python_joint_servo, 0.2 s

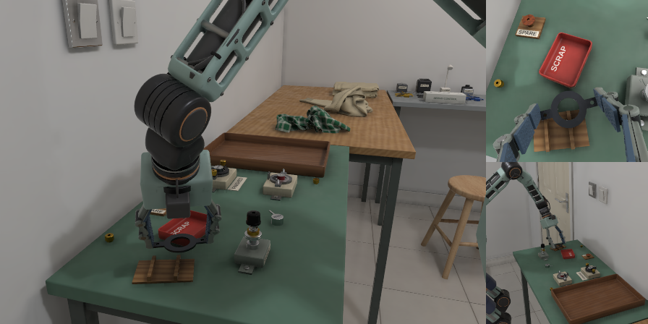R joints 8 44 35 109 -75 54 -49, 547 51 49, 28 -39 -87, -82 -58 0, 89. Torso joints 334. Camera 208 522 388, 40 -85 -34, -90 -43 1
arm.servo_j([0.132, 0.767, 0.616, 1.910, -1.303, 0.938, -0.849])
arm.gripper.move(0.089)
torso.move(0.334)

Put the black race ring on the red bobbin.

arm.servo_j([0.265, 0.674, 0.604, 2.048, -1.415, 0.785, -0.952])
arm.gripper.move(0.083)
